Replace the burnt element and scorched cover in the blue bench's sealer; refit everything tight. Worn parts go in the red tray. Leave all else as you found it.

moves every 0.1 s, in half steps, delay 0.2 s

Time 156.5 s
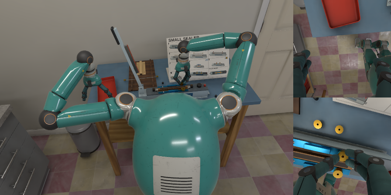C541 R539684488500600500594500534010t500487644i512514646m488514646e608610461 L420664440500600500600500490126t500575645i512426647m488426647e387641384

R500504498502378500500t500503499i500496498m500497499e509526513
R502504500502378500500t500503499i500495498m500496499
R502504500500380500500t500504499i500494498e507524512
R500504500500378500500i500494498m500495498
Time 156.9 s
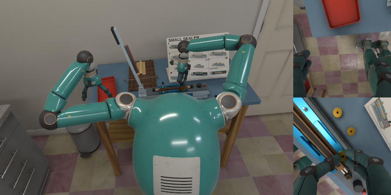C541 R539684488500600500543500590006t500490643i512513646m488513646e610615464 L420664440500600500600500490126t500575645i512426647m488426647e387641384

R500504500502378502500t500505498i500493498
R500504500502378502500t500506498m500494498e507524510
R500504500502378500500
R500504500502378500500
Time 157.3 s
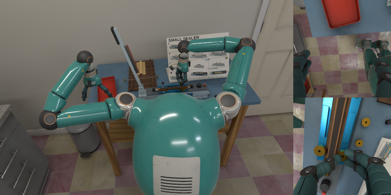C541 R539684488500600500458500591005t500490643i512512646m488512646e612621466 L420664440500600500600500490126t500575645i512426647m488426647e387641384

R500506502500378500500e501526512
R500506502500378500500
R500506502502378502500e503522508
R500506502500378502500
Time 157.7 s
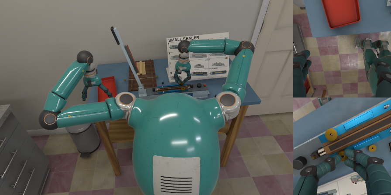C541 R539684488500600500403500524005t500490644i512512646m488512646e612625468 L420664440500600500600500490126t500575645i512426647m488426647e387641384

R500506502500378502500
R498506500502378502500e499526510
R498506500502378502500
R498506500502378500500e499520508
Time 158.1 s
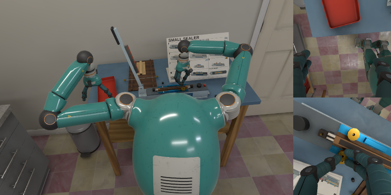C541 R539684488500600500420500440005t500490644i512512647m488512646e612631470 L420664440500600500600500491126t500575645i512426647m488426647e387641384

R498506500500378500500
R498506500500380500500t500505498i500494497m500495498e499522508
R498506500500378502500t500504498
R498506500500378502500e497524508
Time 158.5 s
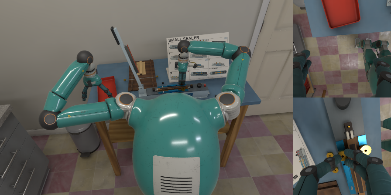C541 R539684488500600500497500400005t500490644i512512646m488512646e612635472 L420664440500600500600500490126t500575645i512426647m488426647e387641384

R498506500500386502500t500505498
R498506500500428500500m500494498
R498506500500472500500t500506498i500493498
hold
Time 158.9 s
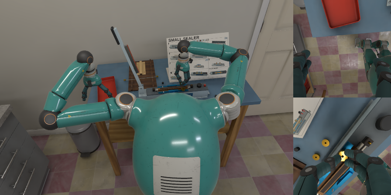C541 R539684488500600500574500433005t500490643i512512646m488512646e611639473 L420664440500600500600500490126t500575645i512426647m488426647e387641384

hold
R498502500i500493497
R498498500500506500500t500502499i500497498m500497498
R500496500500548500500t500494501i500503500m500503500e502482494
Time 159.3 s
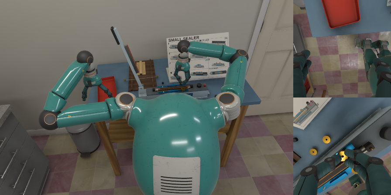C541 R539684488500600500581500442005t500490644i512512646m488512646e611640474 L420664440500600500600500490126t500575645i512426647m488426647e387641384

R500496500500594500500t500489501i500507500m500507500
R500496500500614500500t500489502i500507501m500508501
R500498500498618498500e502480494
R502502500498620498500m500502500
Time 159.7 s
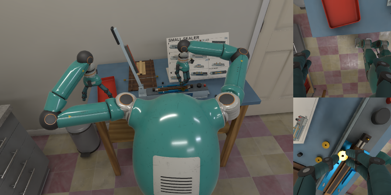C541 R539683488500600500547500412016t500483645i512516646m488516646e611637473 L420664440500600500600500491126t500575645i512426647m488426647e387642384

R502500500498620500500t500500501i500499500e505476490
R502502500498620500500t500504499i500497499m500497499
R502498500498620498500t500503500i500498500m500498500
R502500498498618498500t500504498i500497499m500497499e497478492
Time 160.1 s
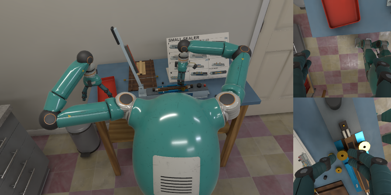C541 R539683488500600500461500408022t500479646i512519647m488520646e612633471 L420664440500600500600500490126t500575645i512426647m488426647e387641384

R500500498500618498500t500500501i500500501m500499500
R500500498500618500500t500499500i500501500
R500500500498620500500i500501501m500500501e501474488
R500500500498620500500
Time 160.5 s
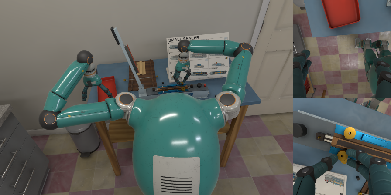C541 R539683488500600500404500472017t500482645i512517647m488517646e612628469 L420664440500600500600500490126t500575645i512426647m488426647e387641384

R500498500498618498500
R500500498498620498500i500499499
R498500498498620500500e497474488
R500500498498618500500
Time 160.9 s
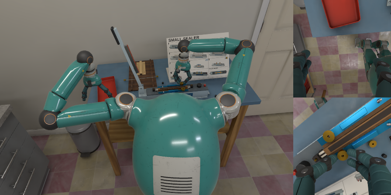C541 R539683488500600500412500548019t500481645i512518647m488517647e612623467 L420664440500600500600500491126t500575645i512426647m488426647e387641384

R500498500500618500500
R498500500498618498500e493474488
R498500500498620500500
R498500502498620500500
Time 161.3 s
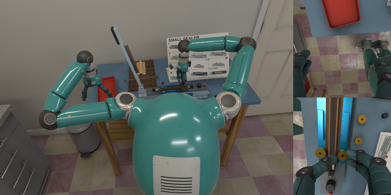C541 R539683487500600500481500598018t500481645i512517646m488517647e611618465 L420664440500600500600500490126t500575645i512426647m488426647e387641384

R500500500498620498500e491474487
R500500500498618498500
R498500500498610500500i500501500m500499500e489472485
R498504502500570500500t500503499i500498500m500497499
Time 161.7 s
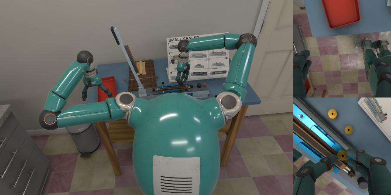C541 R539683488500600500573500568018t500481645i512517646m488517647e609613462 L420664440500600500600500491126t500575645i512426647m488426647e387641384

R500508500t500503500m500496500
R502508500500504500500t500504500i500496500m500496500
Ri500496500
Rt500501499i500499499m500499499
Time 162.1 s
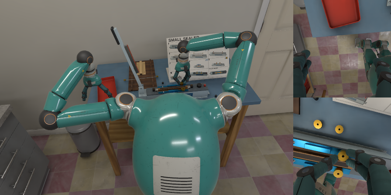C541 R539684488500600500595500532014t500484645i512515646m488515646e608609461 L420664440500600500600500491126t500575645i512426647m488426647e387642384

R498502500500492500500t500504498i500498499m500497498
R500502500500450500500
R500502500502406500500t500504499i500497499m500496499
R500502500502384502500e509522511
